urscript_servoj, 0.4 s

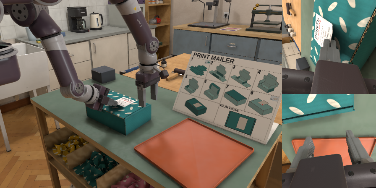R joints 11 75 -5 80 0 30 -103, 536 -287 132, 0 0 -100, 100 4 0, 66. L joints -57 79 18 68 70 -49 -107, 468 -149 101, 82 4 -57, -57 -2 -82, 0. Torso joints 883. Base. Camera -81 -813 524, 67 62 -41, 67 -74 -2
servoj([0.1999, 1.3038, -0.0930, 1.3928, -0.0061, 0.5307, -1.8014]) # right
rq_move(76) # right
servoj([-0.9965, 1.3749, 0.3217, 1.1890, 1.2251, -0.8561, -1.8712]) # left
rq_move(254) # left
set_torso([0.883])
set_base([0.000, 0.000, 0.0000])

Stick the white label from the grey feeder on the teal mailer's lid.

servoj([-0.9989, 1.3709, 0.3298, 1.1924, 1.2137, -0.8557, -1.8481]) # left
rq_move(216) # left
set_base([0.000, 0.000, -0.0001])
